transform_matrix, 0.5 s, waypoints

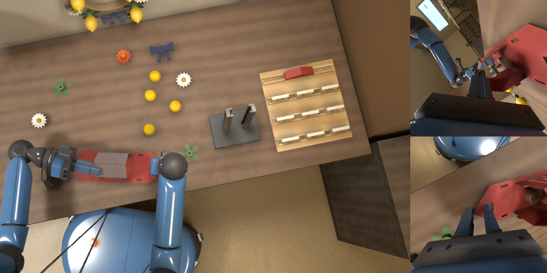R 404 -137 21, 2 25 -97, -12 96 25, 26. L 364 50 84, -7 -98 -18, 73 7 -68, 1. Base. Camera 313 -299 1410, 15 3 -99, 16 -99 -1
right matrix: -0.993 -0.119 0.021 0.404 -0.110 0.961 0.253 -0.137 -0.050 0.249 -0.967 0.021; gripper: 0.026
left matrix: -0.680 0.730 -0.068 0.364 0.176 0.072 -0.982 0.050 -0.712 -0.679 -0.177 0.084; gripper: 0.001
base: 0.000 0.000 0.000

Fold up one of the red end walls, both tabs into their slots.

right matrix: -0.990 -0.108 0.091 0.401 -0.058 0.899 0.434 -0.125 -0.129 0.424 -0.896 0.065
left matrix: -0.679 0.731 -0.070 0.365 0.197 0.090 -0.976 0.047 -0.708 -0.676 -0.205 0.083; gripper: 0.003
